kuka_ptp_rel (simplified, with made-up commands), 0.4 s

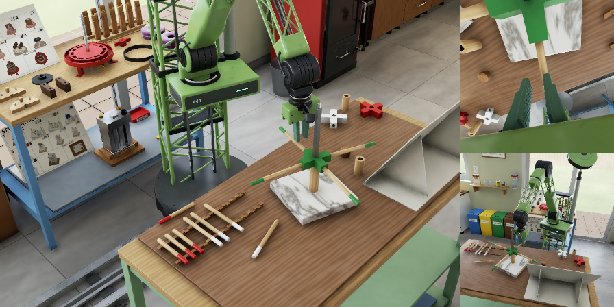R joints -3 33 103 4 44 -5, 824 47 984, 0 5 -100, 8 -100 -5, 21. Torso joints 588. Base. Camera 2073 -717 1972, -75 31 -58, 41 91 -4

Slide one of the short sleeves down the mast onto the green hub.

PTP_REL {A1 -0.57, A2 -0.96, A3 3.17, A4 23.68, A5 -3.08, A6 -33.30}
GRIP(35.8)
